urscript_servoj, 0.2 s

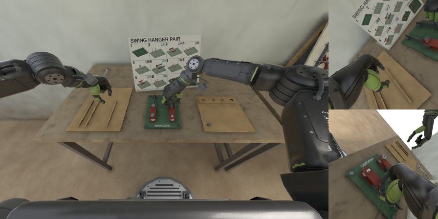R joints 96 28 -102 83 128 -61 -62, 478 -36 43, 1 -1 -100, -26 97 -1, 5, tips 17 32 106, 19 60 107, 6 44 65, -10 42 57, -22 41 52. L joints 125 68 -121 119 79 -56 40, 465 267 114, 0 0 -100, -97 26 0, 22, tips 15 -21 124, 15 -72 125, 7 -44 74, -10 -40 66, -21 -39 59. Torso joints 329. Base. Head 0 50. Camera 98 1 463, 64 0 -77, 0 -100 0
servoj([1.6669, 0.4939, -1.7750, 1.4411, 2.2331, -1.0655, -1.0894]) # right
rq_move(242) # right
set_thumb([0.017, 0.032, 0.106]) # right
set_index([0.019, 0.060, 0.107]) # right
set_middle([0.006, 0.044, 0.065]) # right
set_ring([-0.010, 0.042, 0.057]) # right
set_little([-0.022, 0.041, 0.052]) # right
servoj([2.1902, 1.1936, -2.1135, 2.0813, 1.3827, -0.9741, 0.6946]) # left
rq_move(198) # left
set_thumb([0.015, -0.021, 0.124]) # left
set_index([0.015, -0.072, 0.125]) # left
set_middle([0.007, -0.044, 0.074]) # left
set_ring([-0.010, -0.040, 0.066]) # left
set_little([-0.021, -0.039, 0.059]) # left
set_torso([0.329])
set_base([0.000, 0.000, 0.0000])
set_head([-0.0008, 0.8708])

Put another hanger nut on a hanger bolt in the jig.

servoj([1.6688, 0.5015, -1.7728, 1.4485, 2.2323, -1.0707, -1.0860]) # right
rq_move(255) # right
set_thumb([0.018, 0.034, 0.105]) # right
set_index([0.019, 0.055, 0.105]) # right
set_little([-0.021, 0.041, 0.052]) # right
servoj([2.1910, 1.1942, -2.1132, 2.0820, 1.3830, -0.9748, 0.6945]) # left
rq_move(199) # left
set_base([0.000, 0.000, 0.0001])
